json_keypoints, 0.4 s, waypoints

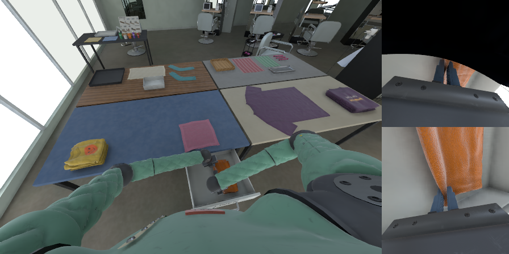R 319 -281 697, 0 -41 -91, 0 -91 41, 10. L 504 -278 696, 0 -40 -92, 0 -92 40, 8. Base. Head -12 50. Camera 137 -21 1671, 62 -13 -77, -21 -98 0
{"right": {"points": [319.0, -231.5, 806.6, 318.8, -267.0, 691.0, 318.9, -294.2, 703.2]}, "left": {"points": [503.7, -230.0, 806.3, 503.8, -291.3, 702.1, 503.9, -265.5, 690.8]}, "base": [0.0, 0.0, 0.000], "head": [-0.211, 0.874]}

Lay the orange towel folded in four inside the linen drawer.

{"right": {"points": [319.3, -231.1, 807.1, 318.8, -269.4, 692.6, 318.9, -293.4, 703.7]}, "left": {"points": [504.3, -229.1, 806.3, 504.5, -290.8, 702.6, 504.6, -268.3, 692.2]}}
